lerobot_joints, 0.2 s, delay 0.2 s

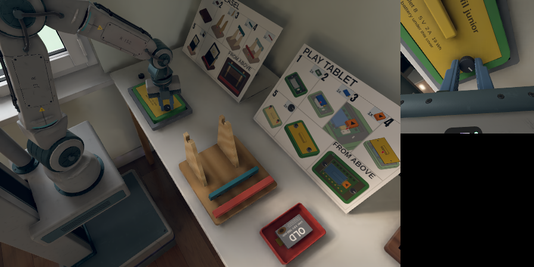R joints -21 10 -19 126 4 45 113, 429 17 805, -1 -1 -100, 92 -40 0, 24. Torso joints 333. Camera 173 -568 1473, 34 49 -80, 81 -58 -2
{"j1.pos": -20.6, "j2.pos": 10.0, "j3.pos": -19.1, "j4.pos": 126.2, "j5.pos": 3.7, "j6.pos": 44.8, "j7.pos": 112.7, "grip.pos": 22, "t1.pos": 333.4}

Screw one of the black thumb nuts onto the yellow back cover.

{"j1.pos": -20.6, "j2.pos": 9.7, "j3.pos": -19.0, "j4.pos": 126.2, "j5.pos": 3.5, "j6.pos": 45.2, "j7.pos": 112.5, "grip.pos": 34, "t1.pos": 333.4}
